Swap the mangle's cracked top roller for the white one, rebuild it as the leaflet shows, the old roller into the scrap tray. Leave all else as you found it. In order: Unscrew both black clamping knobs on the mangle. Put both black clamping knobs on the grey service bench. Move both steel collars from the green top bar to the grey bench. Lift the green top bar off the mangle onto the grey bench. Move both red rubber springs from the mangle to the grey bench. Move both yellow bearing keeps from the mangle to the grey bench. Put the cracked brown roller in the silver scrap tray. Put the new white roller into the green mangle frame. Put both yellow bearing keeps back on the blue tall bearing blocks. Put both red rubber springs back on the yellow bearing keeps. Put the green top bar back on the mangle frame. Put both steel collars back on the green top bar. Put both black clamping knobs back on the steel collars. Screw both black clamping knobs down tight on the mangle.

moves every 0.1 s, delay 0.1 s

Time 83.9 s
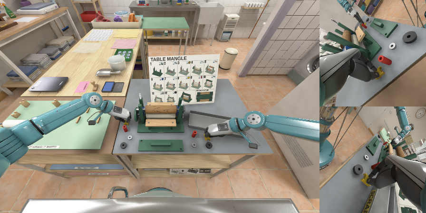C550 R566641322495598520400494506000t515538624i517556625m506545563e628554268 L454641345497598519400497498000t515463625i516444626m506456566e396576280 E500550

hold
Rt501505499i500495499 Lt500497499i500503499
Rt499500500i500500501 Lt500501500i500501500
Rt500499500i500501500 Li500499500
Rt500498500i500501499 Lt500502500i500498500
Rt501498500i500502499 Lt500502500i500497500
Rt501497500i500503500 Lt500503500i499497500
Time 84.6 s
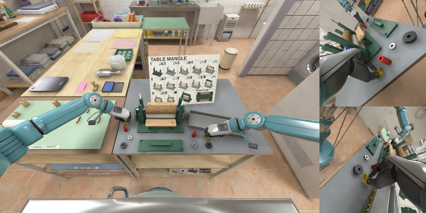C550 R566641322495598520400494506000t515536624i516557625m506545562e628554268 L454641345497598519400497498000t515465625i516443626m506456566e396576280 E500550

Rt500495500i499505500m500499504 Lt500505500i499493500m500500502
Rt500496500 Lt500504500i499493500m500501505
Rt500497500m500499508 Lt500502500
Rm500500505 Li500499500m500500505
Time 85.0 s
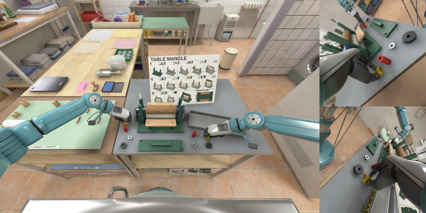C550 R566641321495598520400494506006t515532624i516562625m506544566e628555268 L454641345497598518400497498008t515469625i515437625m507456570e396576280 E500550

R500496500 L500497500i500501500m500500502
R500490500m500500502 L500493500m500500502
R499480500m500500502 L500486500
R498469501m500500502 L500477500m500500501
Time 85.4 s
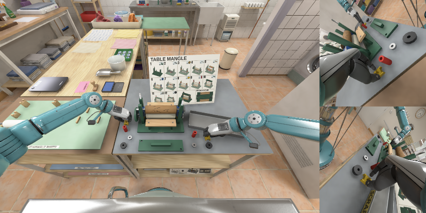C550 R566638321495598520400494506007t515531624i515563625m506544571e629552267 L454639345497598518400497498008t515469625i515437625m507457573e395575280 E500550

R494461503499505500500m500500502 L498472500500499500500
R489458506498514501500m500500502e505477497 L493471501500496499500
R483456507497521502500e503478499 L490474501499491499500
R479452509496524502500 L488479502498483498500
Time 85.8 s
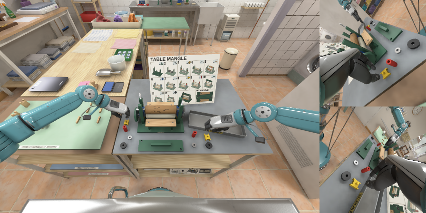C550 R563622323497598519402493519007t515531624i515563625m507543573e632544265 L452628345497598518400498493008t515469625i515437625m507457574e390570278 E500550

R479450509496526502500m500500501 L487481502498478497500
R479449510496526502500 L485480502498477497500
R477450511496526503500 L483479502498477498500
R475452512496527503500 L482479502499477498500
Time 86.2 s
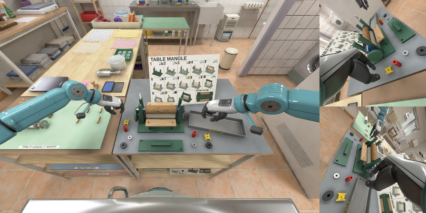C550 R554601327501599514416493553007t515531624i515563625m507543574e630538268 L446619346495599514407501463008t515469625i515437625m507457574e384566273 E500550

R469461515496528502500 L481478502499477497500
R460474519496528502500e468486547 L481478502498477497500
R452486522497527502500e454489555 L482479503498476497500
R449496523497526502500e446495554 L482479503498476497500
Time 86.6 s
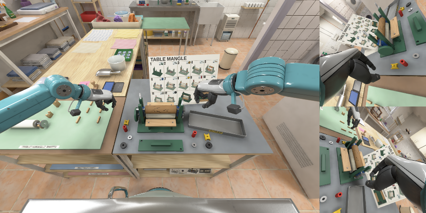C550 R540587334502600508443495582007t515531624i515563625m507543574e618533286 L438610346495599510425503434008t515469625i515437625m507457574e379561269 E500550

R449501523497526502500e440499549 L482479502498477498500
R449501523497526502500e435498542 L482478502498477498500
R451502522497525502500e436499533 L482479502498477497500
R454504520497525502500e437502525 L481478502498476497500
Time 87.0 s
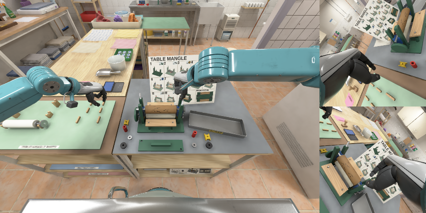C550 R518586343502600502478498598007t515531624i515563625m507543574e591531304 L431601347496600505452503413008t515469625i515437625m507457574e376557266 E500550

R465515515498519502500 L482478502498477498500
R480531509499510501500 L482479502498477498500
R493539504 L484481502499480498500
R498535501 L488485502499484498500
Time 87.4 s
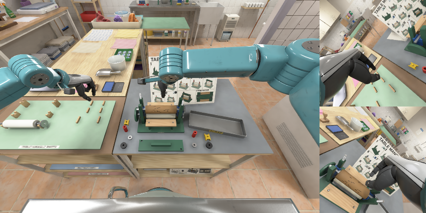C550 R506594349500600499501501600007t515531624i515563625m507543574e577538309 L423592348498600502484501401008t515469625i515437625m507457574e376554265 E500550

R500525500 L491489501499488499500
R500516500 L494493500499492500500
R501509500 L497496500499496500500
Re500499500
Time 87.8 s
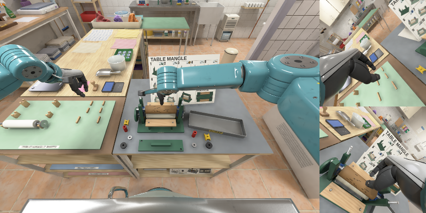C550 R505604349500600500500500600007t515531624i515563625m507543574e576543309 L419587348500600500499500400008t515469625i515437625m507457574e376553266 E500550

hold
hold
hold
hold
Lt500501500i500498501m500500502
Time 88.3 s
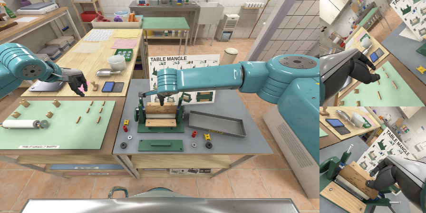C550 R505604349500600500500500600007t515531624i515563625m507543574e576542309 L419587348500600500500500400008t515469625i515437625m507457574e376553266 E500550

Lt500510502i500487503m499499510
Lt500525502i501473502m498486535
Lt500536499i504465499m497463547
Lt500533497i504470496m498442539
Lt500522496i505483496m500455518
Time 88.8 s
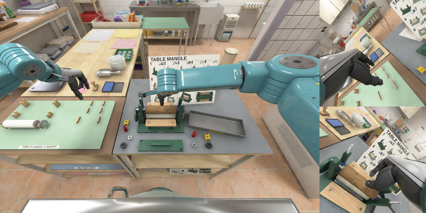C550 R505604349500600500500500600007t515531624i515563625m507543574e576542309 L419587348500600500500500400061t515497626i517406627m504436616e376553266 E500550

Lm500470503
Lm500487499
hold
Rt500498501i500502501m500500501
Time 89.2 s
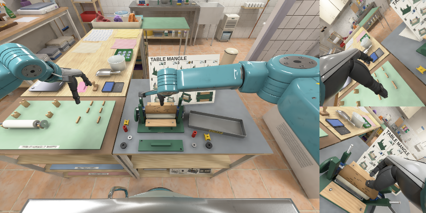C550 R505604349500600500500500600007t515531624i515563625m507543574e576542309 L419587348500600500500500400096t515512623i521398625m504395625e376553266 E500550

Rt500490502i500513502m499501509
Rt500475502i501526502m498514535
Rt500464499i504535499m497537547
Rt500466497i504529497m498558539
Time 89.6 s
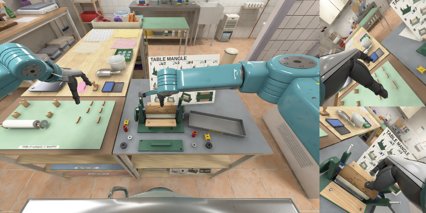C550 R505604349500600500500500600034t515516627i516581628m505547597e576542309 L419587348500600500500500400096t515513623i521398626m504394625e376553266 E500550

Ri505518496m500545518
Rm500527502
Rm500513499
hold
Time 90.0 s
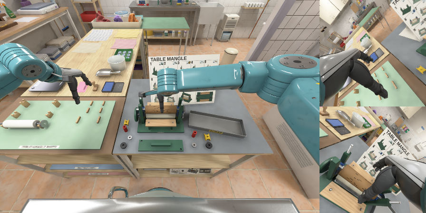C550 R505604349500600500500500600096t515488623i521605624m504600625e576542309 L419587348500600500500500400096t515513623i521398626m504393625e376553266 E500550

R500501500t500502501i500493502m500495501 Lt501497501i500501500m500503500
R500506500t500508501i500487501m500487500 Lt500492502i500506500m500509500
R500513499t500511501i500484501 Li500504500m500501500
R500522499t500513501i500488500m500489500 Lt500486503i500506501m500505501
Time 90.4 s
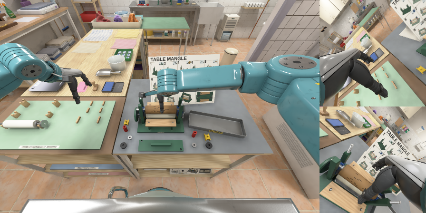C550 R505606349500600500500500600089t515491624i521596626m504596625e576544309 L419587348500600500500500400092t515508624i521403627m504399625e376553266 E500550

R500529499501499500500i500496500m500495500 Lt500498500i500497499m500503500
R500528500i500497500m500495500e497513499 Lt500498499i500501499
R500522500t500503498 Li500500499m500504500
R500515500t500499500i500495500m500497500 Lt500499500i500501500m500501500
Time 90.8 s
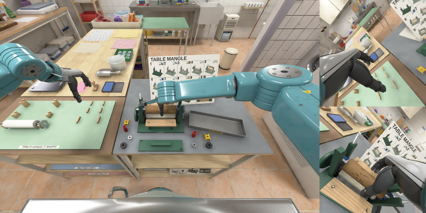C550 R505617349500600500500500600070t515503625i521588625m504588625e574549308 L419587348500600500500500400084t515502625i521405626m504402625e376553266 E500550

R500509500t501517500i500487499m500492499 Lt501477501i500514501m500510500
R500504500t500502500i500501500m500499500 Lt500499500i500501500m500502500
Rt500511499i500496500m500497500 Lt500491500i500504500m500503500
Rt499494499i500508500m500504500 Lt500511499i500493499m500497500
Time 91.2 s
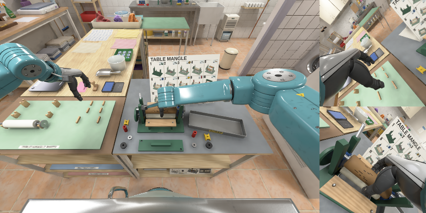C550 R505620349500600500500500600056t515511625i521581625m504584625e574551308 L419587348500600500500500400068t515492626i521411626m504408626e376553266 E500550

Ri500504500m500503500 Lt500507499
Rt500494500
Rt500503500i500497500m500498500
Rt500506500i500495500m500495500
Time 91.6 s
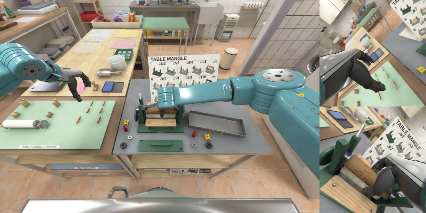C550 R505620349500600500499500600064t515507624i521586625m504587625e574551308 L419587348500600500500500400079t515500625i521406626m504406625e376553266 E500550

Rt500505500i500495500
Rt500505500i500495500m500495500
Rt500504500i500495500m500495500
Rt500504500i500495500m500495500
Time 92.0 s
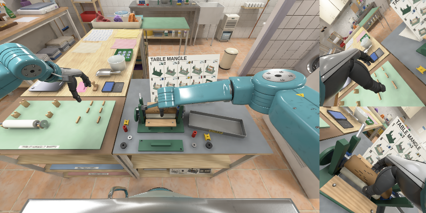C550 R505620349500600500499500600052t515514624i521580625m504581625e574551308 L419587348500600500500500400080t515501624i521406626m504406625e376553266 E500550

Rt500504500i500495500m500495500
Rt500504500i500495500m500495500
Rt500504500i500495500m500496500
Rt500504500i500501500m500496500
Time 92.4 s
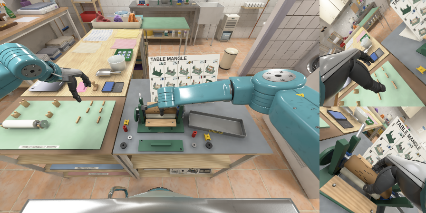C550 R505620349500600500500500600042t515518624i521574625m504575625e574551308 L419587348500600500500500400080t515501624i521406626m504406625e376553266 E500550

Ri500497500m500499500
Rt501517497i500489498m500496499
Rt502528492i499481495m500491497
Rt503531490i499479494m500489497
R500500500t503532490i499477494m500487497
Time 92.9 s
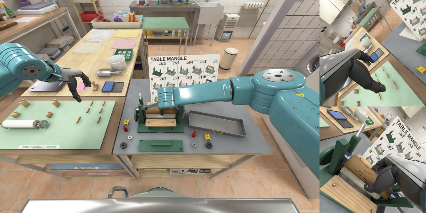C550 R505620349500600500499500600037t515521624i521572625m504573625e574551308 L419587348500600500500500400080t515501624i521406626m504406625e376553266 E500550

hold
R500499500
R500494500
R500488500
R500477500
R500469500
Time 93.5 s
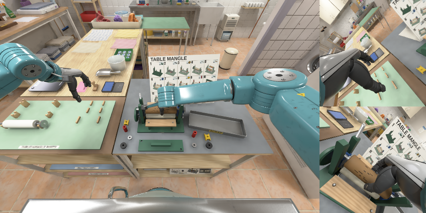C550 R505618349500600500500500600037t515521625i521572626m503572625e575549308 L419587348500600500500500400080t515501624i521406626m504406625e376553266 E500550

R499458501e503477502
R500452500e503472502
R499449500e503472501 Le499495500
R501452500e502475500
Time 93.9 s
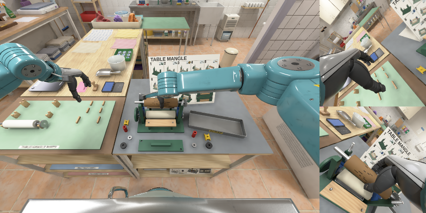C550 R505601349500600501500499600037t515520625i521572626m503572625e577539308 L419587348500600500500500400080t515501624i521406626m504406625e376553266 E500550

R512459500500501500500e512477497
R526468500500502500500e523483494
R541480500500503500500e536489489
R551490499499503500500e544493484
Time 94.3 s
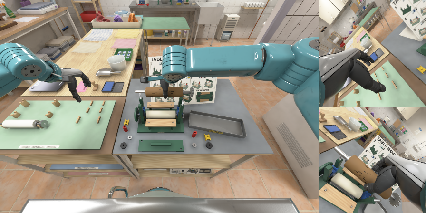C550 R513586349500600501501499600037t515520625i521572626m503572625e586532306 L419587348500600500500500400080t515501624i521406626m504406625e376552266 E500550

R556496497499504500500e546497480
R555499495500504500500e545501477
R554499493500504499500e543500474
R555499492500504499500e542501470
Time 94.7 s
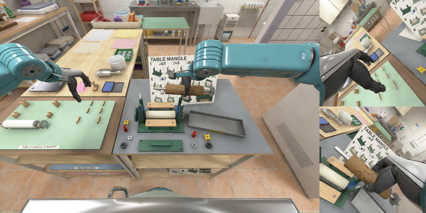C550 R536585347500600501507500600037t515520625i521572626m503572625e606532296 L419587348500600500500500400080t515501624i521406626m504406625e375552266 E500550

R555499491500504500500e539500467
R554501491500504500500
R553505492499504500500
R551512492499504500500
